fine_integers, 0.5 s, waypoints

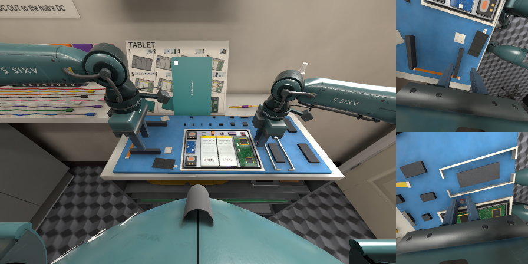R 419 -220 27, 0 -1 -100, -100 3 0, 21. L 365 162 93, 0 0 -100, -100 -1 0, 39. Base. Head 0 46. Camera 110 0 389, 70 0 -72, 0 -100 0
41857,-22002,2692,21903,-22492,112,2087,36497,16236,9252,-22354,22058,-42,3895,0,0,0,1,7987

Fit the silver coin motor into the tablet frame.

41862,-22018,2709,21971,-22513,214,0,36487,16238,9248,-22357,22058,-42,3895,7,8,1,81,7915
